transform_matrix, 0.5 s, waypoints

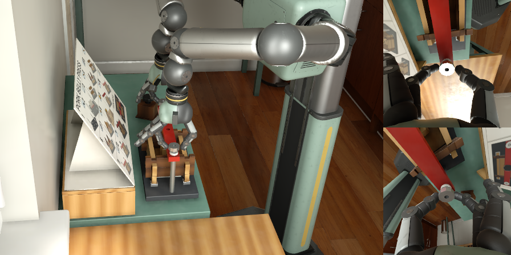R 431 -80 188, -9 -17 -98, 76 -65 5, 23, tips 0 -22 144, 23 77 145, 0 19 146, -23 78 145. L 499 165 193, 0 0 -100, -89 45 0, 31, tips 0 26 145, 23 -100 131, 0 -23 147, -23 -102 129. Base. Camera 1033 1304 1078, -38 -74 -55, -91 42 6
right matrix: 0.644 0.760 -0.087 0.431 0.742 -0.648 -0.171 -0.080 -0.187 0.045 -0.981 0.188; gripper: 0.023; thumb: 0.000 -0.022 0.144; index: 0.023 0.077 0.145; middle: 0.000 0.019 0.146; ring: -0.023 0.078 0.145
left matrix: -0.449 -0.893 0.000 0.499 -0.893 0.449 0.002 0.165 -0.002 0.001 -1.000 0.193; gripper: 0.031; thumb: 0.000 0.026 0.145; index: 0.023 -0.100 0.131; middle: 0.000 -0.023 0.147; ring: -0.023 -0.102 0.129
base: 0.000 0.000 0.000

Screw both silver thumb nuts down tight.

right matrix: 0.644 0.760 -0.087 0.431 0.742 -0.648 -0.171 -0.080 -0.187 0.046 -0.981 0.188; gripper: 0.009; thumb: 0.000 -0.008 0.140; middle: 0.000 0.001 0.139
left matrix: -0.449 -0.893 0.000 0.499 -0.893 0.449 0.002 0.164 -0.002 0.001 -1.000 0.193; gripper: 0.013; thumb: 0.000 0.015 0.142; index: 0.023 -0.093 0.137; middle: 0.000 -0.009 0.142; ring: -0.023 -0.095 0.135
